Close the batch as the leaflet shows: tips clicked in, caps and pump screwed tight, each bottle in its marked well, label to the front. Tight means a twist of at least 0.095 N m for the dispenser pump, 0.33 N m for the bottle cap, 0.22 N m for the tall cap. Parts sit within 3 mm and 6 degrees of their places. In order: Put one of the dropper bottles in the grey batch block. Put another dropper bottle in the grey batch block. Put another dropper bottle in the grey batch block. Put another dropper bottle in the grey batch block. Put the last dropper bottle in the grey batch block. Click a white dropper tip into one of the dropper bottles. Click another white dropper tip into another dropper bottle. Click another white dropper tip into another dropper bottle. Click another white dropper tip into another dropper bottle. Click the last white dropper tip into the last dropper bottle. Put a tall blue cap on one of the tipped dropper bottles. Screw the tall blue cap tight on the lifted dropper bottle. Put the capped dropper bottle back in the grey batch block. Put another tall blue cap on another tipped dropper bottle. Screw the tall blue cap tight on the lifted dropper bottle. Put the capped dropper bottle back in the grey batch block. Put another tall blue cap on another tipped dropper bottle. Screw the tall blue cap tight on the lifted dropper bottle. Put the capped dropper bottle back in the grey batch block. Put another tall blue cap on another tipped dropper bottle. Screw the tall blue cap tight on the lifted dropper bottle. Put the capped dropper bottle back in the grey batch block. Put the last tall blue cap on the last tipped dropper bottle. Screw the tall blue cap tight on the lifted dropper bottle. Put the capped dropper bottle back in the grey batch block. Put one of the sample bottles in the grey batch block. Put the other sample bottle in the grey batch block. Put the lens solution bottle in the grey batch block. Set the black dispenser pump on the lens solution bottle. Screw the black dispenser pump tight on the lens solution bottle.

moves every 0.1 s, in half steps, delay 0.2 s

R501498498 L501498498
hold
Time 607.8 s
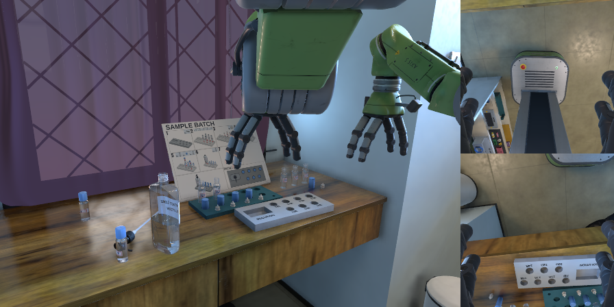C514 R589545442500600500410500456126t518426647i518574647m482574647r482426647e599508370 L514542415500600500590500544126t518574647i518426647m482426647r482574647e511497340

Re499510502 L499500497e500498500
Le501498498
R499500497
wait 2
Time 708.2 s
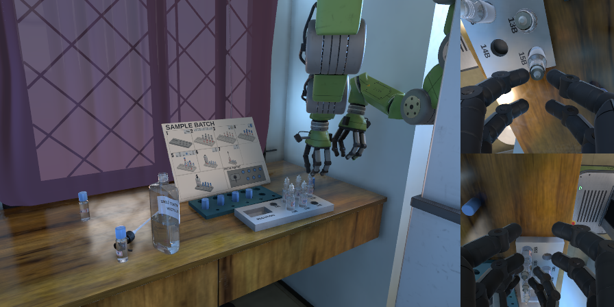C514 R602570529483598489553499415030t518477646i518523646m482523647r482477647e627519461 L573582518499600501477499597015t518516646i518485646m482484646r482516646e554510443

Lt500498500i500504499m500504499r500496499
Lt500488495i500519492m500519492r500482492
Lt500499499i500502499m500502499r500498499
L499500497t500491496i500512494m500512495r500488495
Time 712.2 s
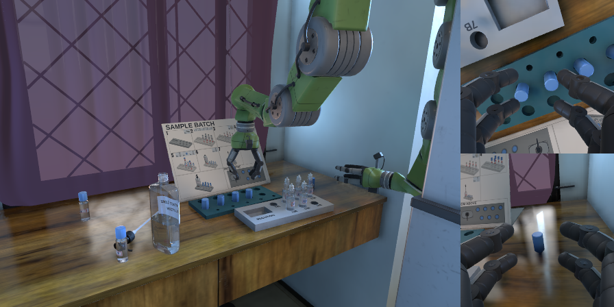C514 R603588529432505573573512567046t518469646i518531646m482531646r482469647e626525438 L506582504500600500401500483039t519527647i518473647m482473647r482527647e532516432

R441492391515420501500 L391516478501432503500
R447500387514414496500 L396520478501434503500
R463504391512416495500 L417528480499442502500
R482506406510426494500 L450536487499456502500
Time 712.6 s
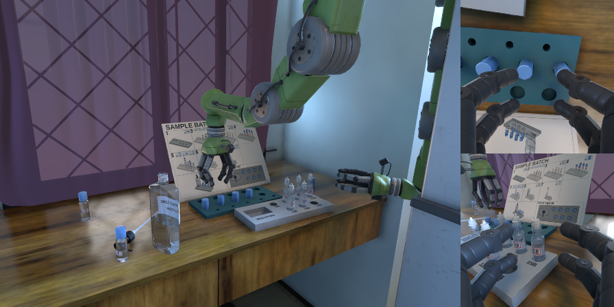C514 R591586505405496531531506595046t518469646i518531646m482531646r482469647e627526444 L482586500500600500422500438039t519527647i518473647m482473647r482527647e523515434

R494506435507446495500 L479536493501472503500
R499502468504472497500
L501504498502498501500
L503498499
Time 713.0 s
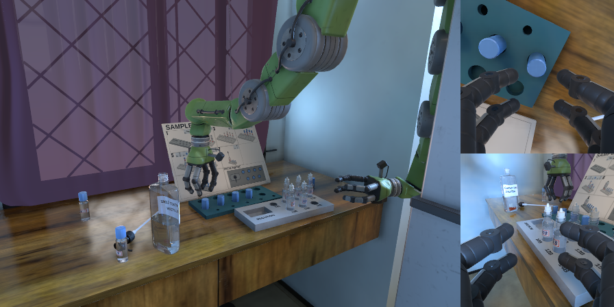C514 R587587486401500487487500599046t518469646i518531646m482531646r482469647e631526451 L473593498500600499442499418039t519527647i518473647m482473647r482527647e517514437

hold
R500500500
L500500500
L500516500
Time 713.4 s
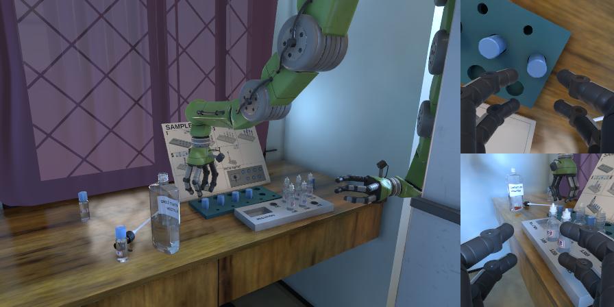C514 R587587486401500485485500599046t518469646i518531646m482531646r482469647e631526452 L473593498500600499442500418039t519527647i518473647m482473647r482527647e517514437

L500532500
L501540498
L501536498t500498500i500502500m500503500r500497500
L501522498t500492500i500508500m500506500r500495500
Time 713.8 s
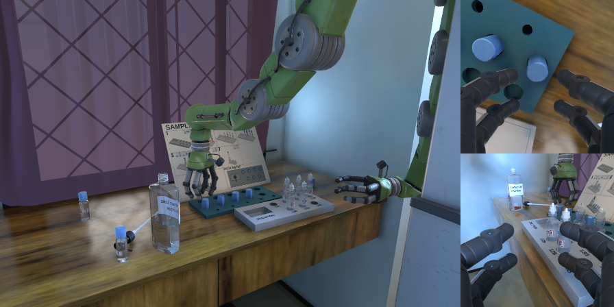C514 R587587486401500485485500599046t518469646i518531646m482531646r482469647e631526452 L473598498500600499442499418039t519527647i518473647m482473647r482527647e516514438

Lt500490500i500511500r500495500
Lt500495500i500505500m500506500r500495500
Lt500496500i500505500m500506500r500495500
Lt500499500i500501500m500502500r500497500
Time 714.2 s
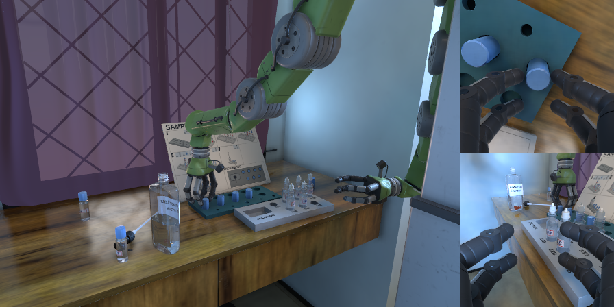C514 R587587486401500485485500599046t518469646i518531646m482531646r482469647e631526452 L473602498500600499442500418023t519519647i518480647m482478647r482522647e515513439

Lt500490496i500514495m500513495r500487495
Lt500481492i500527488m500525488r500476489
L501496498t500479490i500530485m500526486r500474487
L501482498t500483492i500525488m500514493r500486493
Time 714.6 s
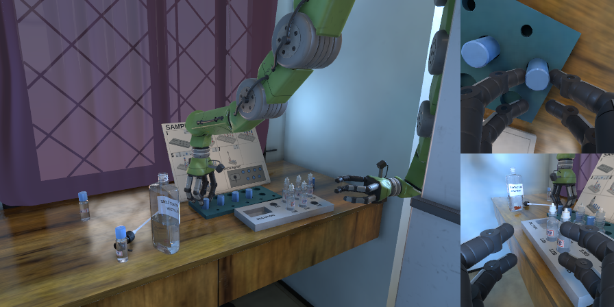C514 R587587486401500485485500599046t518469646i518531646m482531646r482469647e631526452 L473602498500600500442500418019t519517646i518482646m482487645r482514645e515513439

L504464497500498500500t500485494i500522491m500508497r500492497
L514438499500488500500t500487496i500519493m500505499r500495499
L531422501500476500500t500488496i500518493m500503499r500497499
L563426505500466500500t500490497i500515495m500501500r500499500
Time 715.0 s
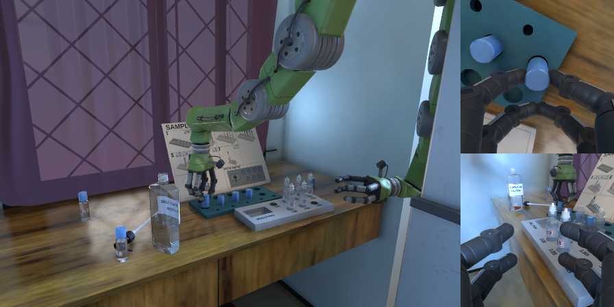C514 R587587486401500485485500599046t518469646i518531646m482531646r482469647e631526452 L473597498500600500443500418018t519516646i518483646m482495642r482506642e516514438

L596442506498462499500t500492497i500512496m500498501r500502501
L615458505498460499500t500494498i500509497m500496502r500504502
L622468506498460499500t500495498i500507498m500495502r500505502
L623472507499460497500t500496499i500506499m500494502r500506502
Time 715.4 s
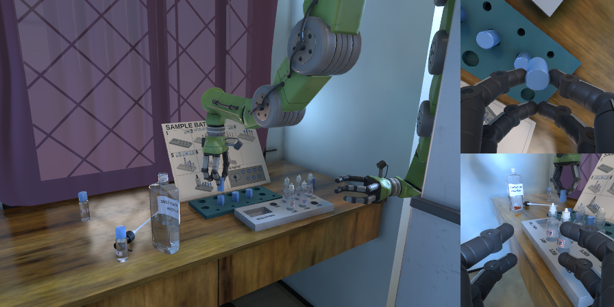C514 R587587486401500485485500599046t518469646i518531646m482531646r482469647e631526452 L488583499499600500465500407019t519517647i518483647m482493643r482508643e524517432

L623472507499460497500t500496499i500505499m500495502r500505502
L622472506501460498500t500497499i500505499m500496501r500504501
L622472506501460498500i500504499m500497501r500503501
L622472506499460497500
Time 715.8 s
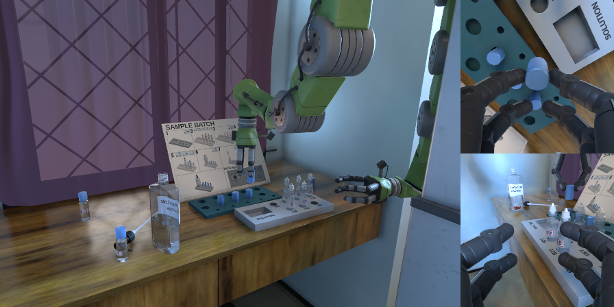C514 R587587486401500485485500599046t518469646i518531646m482531646r482469647e631526452 L513577501499600500493500400020t519517647i518482647m482487645r482514645e534519428

L617474506499460497500i500505498
L588488504499470497500t500496498i500507497m500501499r500499499
L551504502499482497500t500495498i500508497m500502499r500498499
L521510500t500494498i500509497m500504498r500496498
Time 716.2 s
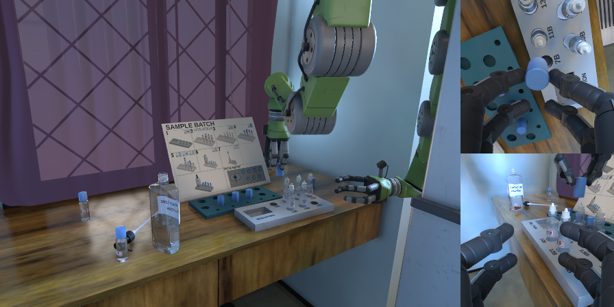C514 R587587486401500485485500599046t518469646i518531646m482531646r482469647e631526452 L537572503500600500520500402020t519518647i518482647m482485646r482516646e541520426

L507504499501496498500t500491497i500512496m500507498r500493498
Lt500488496i500517494m500510496r500490496
Li500516494r500492497
L499500497t500491497i500513495m500502499r500498499
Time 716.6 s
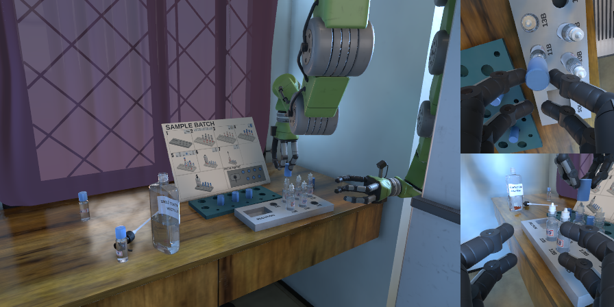C514 R587587486401500485485500599046t518469646i518531646m482531646r482469647e631526452 L541573503500600500526499404019t519517646i518482647m482490644r482511644e542520427

L498510495t500493498i500510497m500497502r500503502
L498522492t500495498i500508497m500495502r500505502
L497530494i500506498m500494502r500506502
L499530497t500496499i500505499m500495502r500505502
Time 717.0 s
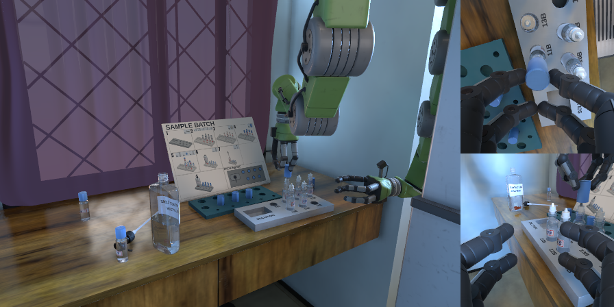C514 R587587486401500485485500599046t518469646i518531646m482531646r482469647e631526452 L541575503501600500526499404019t519517647i518483647m482493643r482509643e542520427

L499528497m500496501r500504501
L501528498502506501500t500494499i500509498m500501500r500499500
L500518504502544501500t500495498i500508497m500501499r500499499
L501508512500590500500t500496499i500507498m500501500r500499500
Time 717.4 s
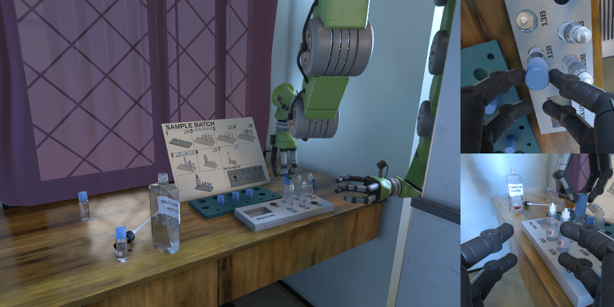C514 R587587486401500485485500599046t518469646i518531646m482531646r482469647e631526452 L541581502501600499526499403020t519517647i518482647m482487645r482514645e542522426

L502506513500616500500t500497499i500505499m500498501r500502501
L504506514500622500500t500496499i500506499m500499501r500501501
L509506512500622500500t500495498i500507498
L512504511500622500500
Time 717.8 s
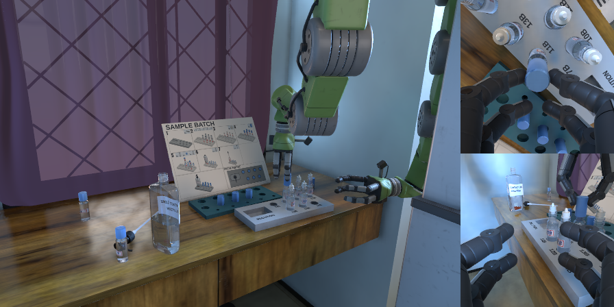C514 R587587486401500485485500599046t518469646i518531646m482531646r482469647e631526452 L541582505501600500464500407019t519517647i518482647m482487645r482514645e542521428

L515504506500622500500t499496499i500506499r500501500
L517502502502618501500t499495499i500507498m500501499r500499499
L513490500502580501500t499494499i500509498m500503499r500497499
L506474497t500494498m500502499
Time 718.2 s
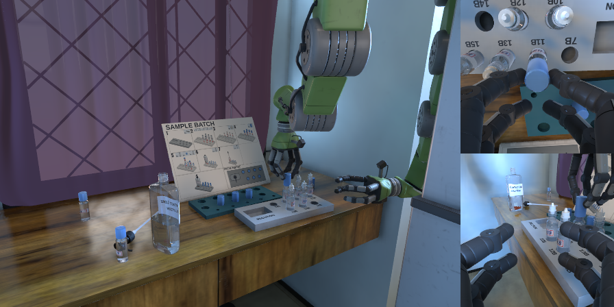C514 R587587486401500485485500599046t518469646i518531646m482531646r482469647e631526452 L544582508501600499406501467019t519517647i518482647m482487646r482514646e543519431

L502454496500500500500i500508497r500499499
L503438495500484500500t500496498i500507497m500498500r500502500
L510420490500466500500t500497499i500506498m500497501r500503501
L519404481499450502500i500505498r500503501
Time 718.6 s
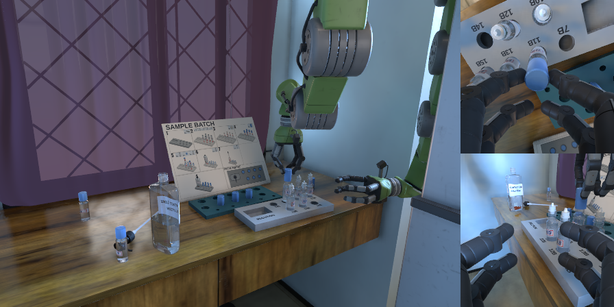C514 R587587486401500485485500599046t518469646i518531646m482531646r482469647e631526452 L545576508500600500401500488019t518517647i518482647m482489645r482512644e543518431

L533398472497440501500t500494498i500508498m500501500r500499500
L543406462498438499500t500493498i500509497m500503499r500497499
Re500502500 L554426454498440499500e513468475
Re500504500 L560450448498444499500e514466466
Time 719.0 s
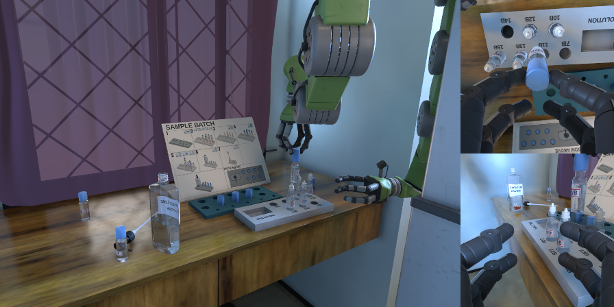C514 R587587486401500485485500599046t518469646i518531646m482531646r482469647e631526452 L550557504500600500411500454019t518518647i518482647m482487645r482514645e545514430

L561494446498446499500t500495498i500507498m500499500r500501500e510488460
L559540450498444499500t500496499i500506499m500497501r500503501e507520461
Re499500502 L555572452498442499500i500505499r500504501
L551582457498442499500t500497499m500497501
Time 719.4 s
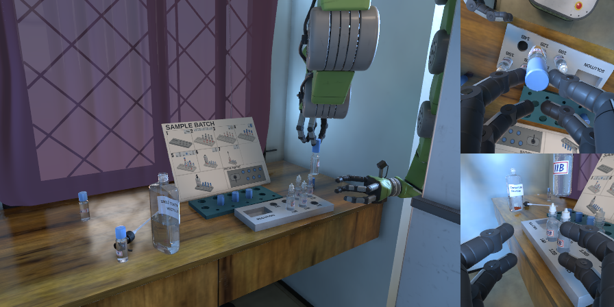C514 R587587486401500485485500599046t518469646i518531646m482531646r482469647e631526452 L562551494500600500437500423019t518517647i518482647m482489644r482512644e547510423

L550566470501452498500i500505499m500497501
L554542484501466498500i500504499r500502501
L555518495501482498500t500497499
L547504501i500505498
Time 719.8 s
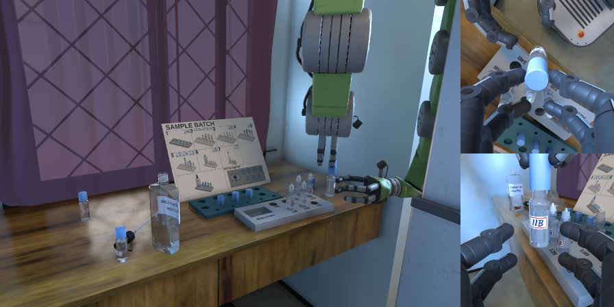C514 R587587486401500485485500599046t518469646i518531646m482531646r482469647e631526452 L573565487500600500469500405020t518517647i518482647m482486646r482515645e548518416

L529498502
L512498499
Lm500501500r500499500
Lt500496498i500506498
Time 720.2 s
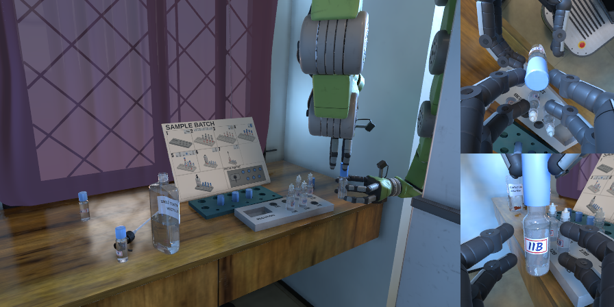C514 R588587486401500485485500599046t518469646i518531646m482531646r482469647e631526452 L582567487500600500474500403020t518518647i518482647m482485646r482517646e551519418

Lm500502499r500498499
hold
Lt500495499i499508498m500503499r500497499
Lt500492498i499512496m500506498r500494498
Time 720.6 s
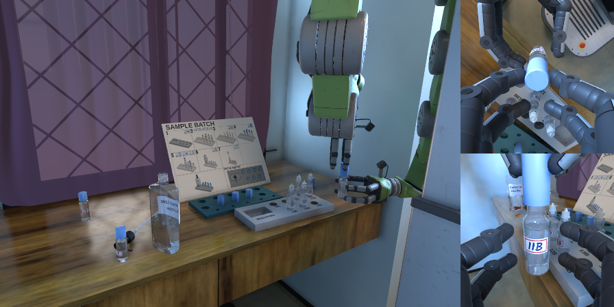C514 R587587486401500485485500599046t518469646i518531646m482531646r482469647e631526452 L582567487501600500474500403020t518517647i518482647m482486645r482515646e551519418

Lt500490497i499515495m500508497r500492497
Lt500491497i499513495m500505498r500495498
Lt500493497i499510496m500499500r500501500
Lt500495498i499508497m500496502r500504502
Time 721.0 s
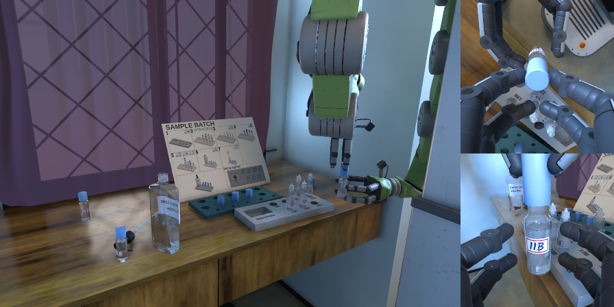C514 R587587486401500485485500599046t518469646i518531646m482531646r482469647e631526452 L582567487501600500474500403018t518517647i518483647m482492643r482509643e551519418

Li499507498m500495502r500505502
L497500496t500496499i499506499m500496502r500504502
L496500495i499505499m500496501r500504501
L496500495t500497499i499505498
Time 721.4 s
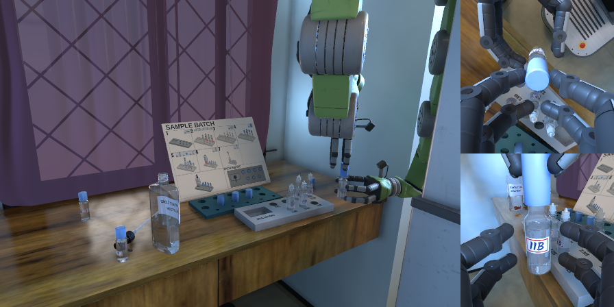C514 R587587486401500485485500599046t518469646i518531646m482531646r482469647e631526452 L582567487501600500474500403019t518517647i518482647m482489645r482512645e551519418

Li499504498m500497501r500503501
Li499504498
Li499505499m500499500r500501500
Rr500501500 Lt500495498i499508498m500503499r500497499
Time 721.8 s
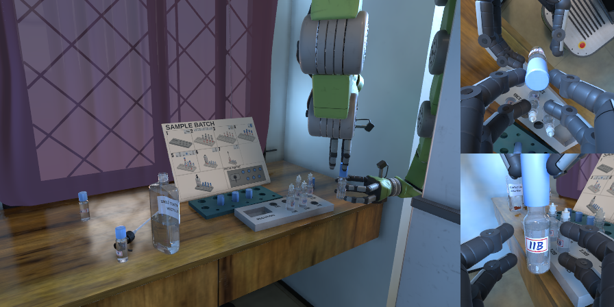C514 R587587486401500485485500599046t518469646i518531646m482531646r482469647e631526452 L581567487501600500474500403020t518518647i518482647m482486646r482516646e551520418

Rt500505500i500494500m500495500r500506500 Lt500490496i499514495m500509496r500491496
Rt500511500i500488500m500489500r500512500 Lt500485494i499522491m500517493r500483493
Rt500511500i500488500m500489500r500512500 Lt500483493i499525489m500517492r500483492
Rt500511500i500488500m500489500r500512500 Li499525489
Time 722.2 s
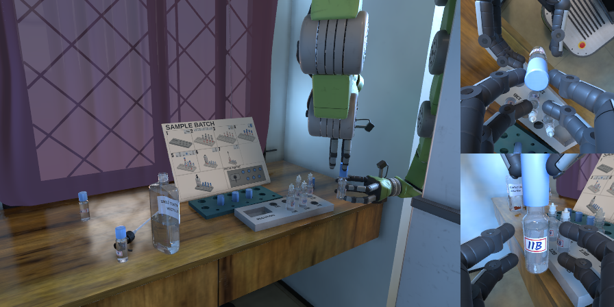C514 R587587486401500485485500599041t518472646i518529647m482529646r482472647e631526452 L581567487501600500474500403019t518517647i518482647m482490644r482511644e551520418

Rt500504500i500495500m500490500r500505500 Lt500483493i499525489
Rt500499500i500498499m500499500r500502499 Li499525489r500490496
Rt500506498i500489496m500492497r500511496 Li499525489
Rt500513495i500481492m500484493r500520491 Li499525489
